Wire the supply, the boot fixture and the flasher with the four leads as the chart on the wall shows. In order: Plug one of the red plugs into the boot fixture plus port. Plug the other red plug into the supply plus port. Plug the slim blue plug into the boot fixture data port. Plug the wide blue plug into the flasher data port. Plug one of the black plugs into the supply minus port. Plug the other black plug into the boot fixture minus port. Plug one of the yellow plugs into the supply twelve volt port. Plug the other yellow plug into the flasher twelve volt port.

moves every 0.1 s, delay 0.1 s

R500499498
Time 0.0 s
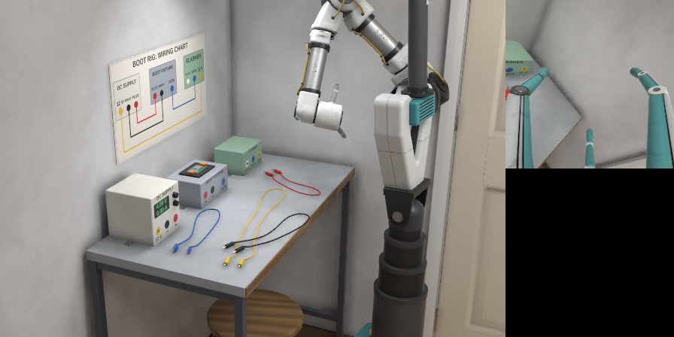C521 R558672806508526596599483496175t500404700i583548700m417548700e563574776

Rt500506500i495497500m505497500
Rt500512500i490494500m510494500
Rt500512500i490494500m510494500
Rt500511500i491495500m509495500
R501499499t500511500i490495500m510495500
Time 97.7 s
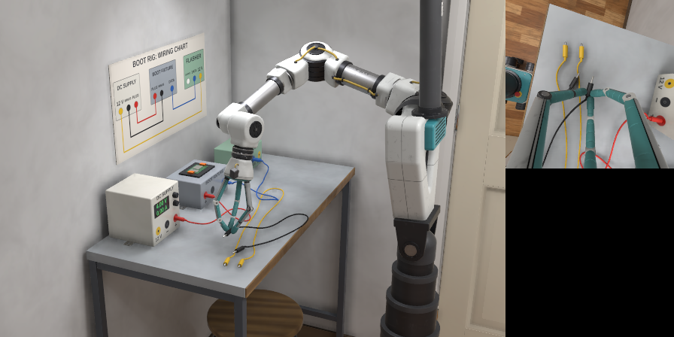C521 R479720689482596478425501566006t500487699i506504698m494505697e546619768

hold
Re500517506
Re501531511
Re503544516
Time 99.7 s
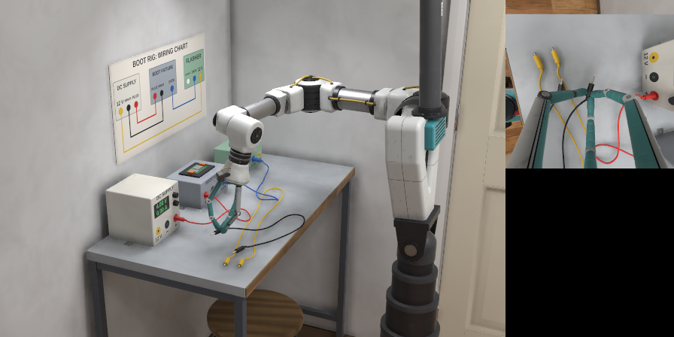C521 R472720691474597496457492590006t500488699i504506698m494506698e542644768

R481499500508532503500
R481499500507531503500
R480499501508531503500
R479500502508531503500
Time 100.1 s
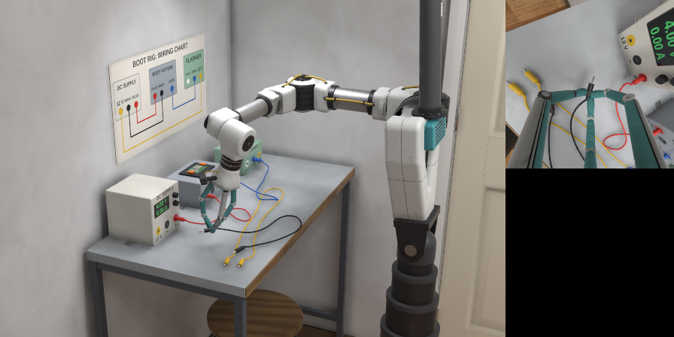C521 R466720693474595514492483598006t500488699i504506698m494506698e535641757

R478501502508532503500
R476501502508532503500
R475501503508531504500
R472502504508531503500
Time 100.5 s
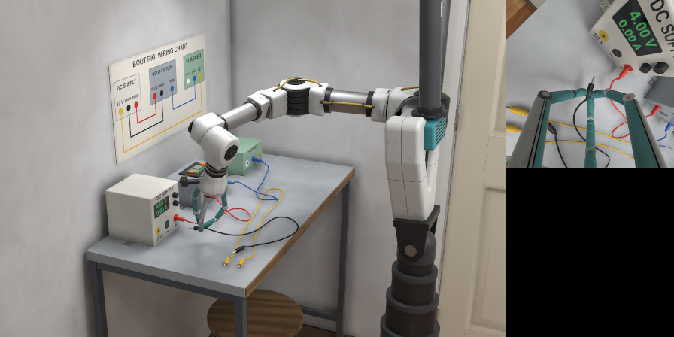C521 R459721695480593531528475593006t500488699i504506698m494506698e529640744

R470504506507529503500
R471504507506523503500
R476504507504515503500m511491495
R485502506502508502500t500516494i486489493m513490493
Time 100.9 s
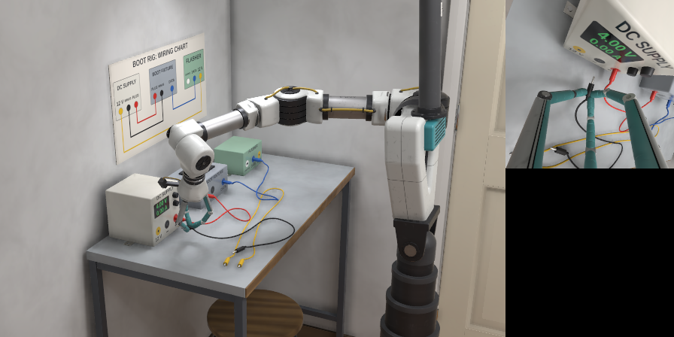C521 R449722698489590543556470577006t500488699i504506698m494506698e524642727

R493501503t500514495i489490494m511491495
hold
hold
hold
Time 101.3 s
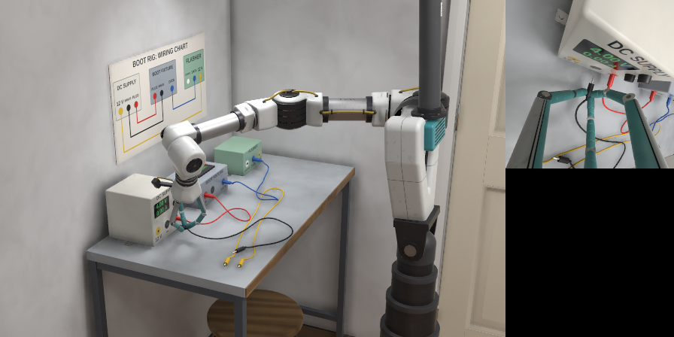C521 R447723699490589544560469574006t500488699i504505698m494506698e523643722

hold
R494498502499500497500
R488498504498500493500
R487498505498500493500
R491499503
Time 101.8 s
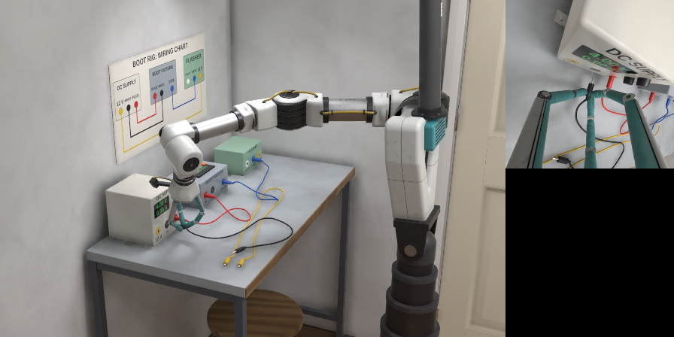C521 R445723700493590544559468575006t500488699i504505698m494506698e523643719

R495499502
R496498502
R496498502
R496498502
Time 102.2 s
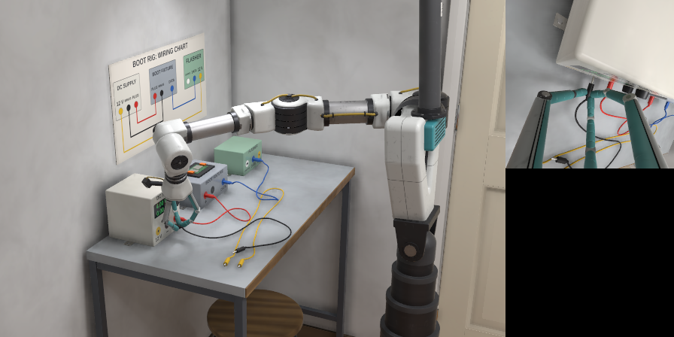C521 R442723701496590543557467575006t500488699i504505698m494506698e523644714

R497499502
hold
Rt500516494i487489493m514489493
Rt500518494i485487492m516488492
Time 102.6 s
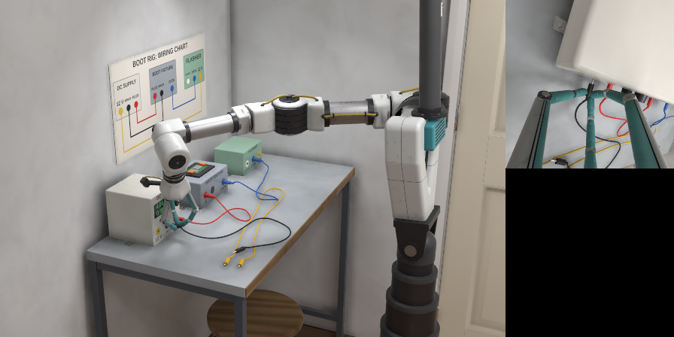C521 R441723702496590543557467575006t500488699i504506698m493506698e523644712

Rt500520493i483486491m518486491
hold
R499499501501500502500
R498499503502500505500t500519493m518486490
R496499504504500508500
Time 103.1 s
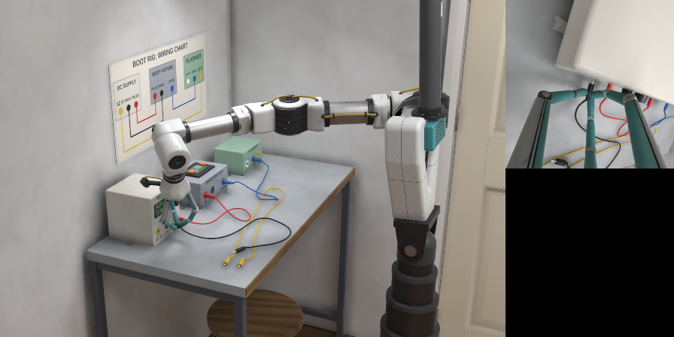C521 R441723702496590543557467575005t500488699i503506697m494506698e523644712

R495499505504500509500
R495500505504500509500
R494499506504500508500
R492499508503500507500
